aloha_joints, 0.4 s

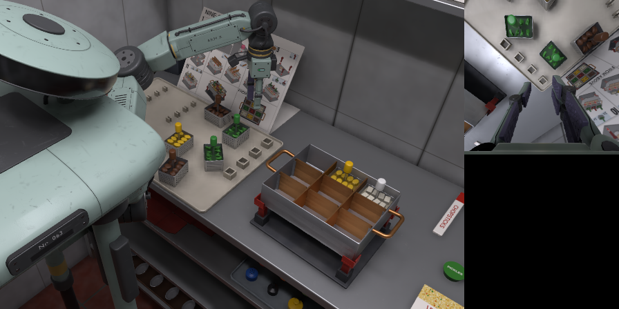R joints -49 107 72 87 -108 -108 0, 744 19 190, 0 -1 -100, 70 72 -1, 38. Torso joints 618. Base. Camera -165 -602 945, 59 45 -66, 64 -77 4
[-0.847, 1.875, 1.258, 1.519, -1.881, -1.880, -0.003, 0.32, 0.618, 0.000, 0.000, 0.000]

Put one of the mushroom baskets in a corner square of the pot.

[-0.976, 1.872, 1.339, 1.363, -1.830, -1.850, 0.325, 0.32, 0.617, 0.000, 0.000, 0.000]
